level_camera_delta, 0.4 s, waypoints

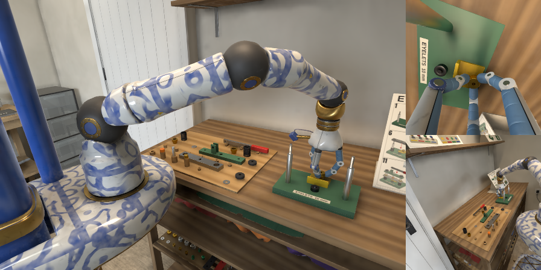R 348 415 660, 0 100 1, 77 -1 64, 18, tips 0 -16 146, 15 8 146, -15 9 146. Base. Camera 464, -2 38 93, 100 6 0

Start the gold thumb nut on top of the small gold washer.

R500501502501603501485t500511495i484494492m515490491 B500500500
